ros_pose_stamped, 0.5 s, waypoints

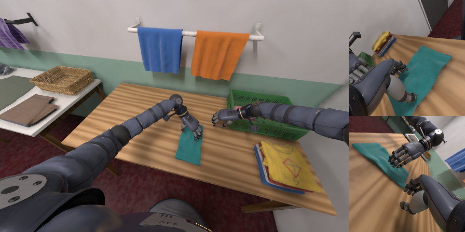R 605 -136 71, 12 18 -98, -5 98 17, 28, tips 15 26 124, 21 68 125, 4 68 125, -13 69 121, -28 71 109. L 512 23 46, -1 -4 -100, 40 91 -4, 72, tips 15 -4 124, 21 -91 125, 4 -91 125, -12 -91 122, -28 -92 108. Base. Head 14 48. Camera 127 19 629, 65 16 -74, 24 -97 0
right_pose: {position: {x: 0.6051, y: -0.1360, z: 0.0711}, orientation: {x: -0.017, y: 0.994, z: 0.087, w: 0.064}}
right_gripper: {position: 0.0275}
right_thumb: {thumb_x: 0.0151, thumb_y: 0.0258, thumb_z: 0.1243}
right_index: {index_x: 0.0213, index_y: 0.0684, index_z: 0.1254}
right_middle: {middle_x: 0.0041, middle_y: 0.0681, middle_z: 0.1253}
right_ring: {ring_x: -0.0126, ring_y: 0.0685, ring_z: 0.1214}
right_little: {little_x: -0.0275, little_y: 0.0706, little_z: 0.1091}
left_pose: {position: {x: 0.5120, y: 0.0234, z: 0.0465}, orientation: {x: 0.207, y: 0.978, z: -0.023, w: 0.000}}
left_gripper: {position: 0.0718}
left_thumb: {thumb_x: 0.0149, thumb_y: -0.0039, thumb_z: 0.1245}
left_index: {index_x: 0.0209, index_y: -0.0909, index_z: 0.1255}
left_middle: {middle_x: 0.0039, middle_y: -0.0905, middle_z: 0.1251}
left_ring: {ring_x: -0.0125, ring_y: -0.0908, ring_z: 0.1218}
left_little: {little_x: -0.0278, little_y: -0.0924, little_z: 0.1080}
base: {forward: 0.0000, left: 0.0000, turn_left: 0.000}
head: {pan: 0.243, tilt: 0.839}

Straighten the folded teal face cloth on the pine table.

right_pose: {position: {x: 0.6085, y: -0.1106, z: 0.0638}, orientation: {x: -0.013, y: 0.995, z: 0.085, w: 0.057}}
right_gripper: {position: 0.0272}
right_thumb: {thumb_x: 0.0145, thumb_y: 0.0256, thumb_z: 0.1250}
right_index: {index_x: 0.0212, index_y: 0.0680, index_z: 0.1254}
right_middle: {middle_x: 0.0041, middle_y: 0.0674, middle_z: 0.1253}
right_ring: {ring_x: -0.0126, ring_y: 0.0686, ring_z: 0.1213}
right_little: {little_x: -0.0275, little_y: 0.0699, little_z: 0.1091}
left_pose: {position: {x: 0.5435, y: 0.0553, z: 0.0514}, orientation: {x: 0.117, y: 0.992, z: -0.051, w: 0.011}}
left_gripper: {position: 0.0577}
left_thumb: {thumb_x: 0.0151, thumb_y: -0.0119, thumb_z: 0.1245}
left_index: {index_x: 0.0209, index_y: -0.0828, index_z: 0.1255}
left_middle: {middle_x: 0.0039, middle_y: -0.0817, middle_z: 0.1251}
left_ring: {ring_x: -0.0126, ring_y: -0.0824, ring_z: 0.1217}
left_little: {little_x: -0.0277, little_y: -0.0817, little_z: 0.1090}
base: {forward: 0.0001, left: 0.0000, turn_left: 0.000}
head: {pan: 0.240, tilt: 0.839}
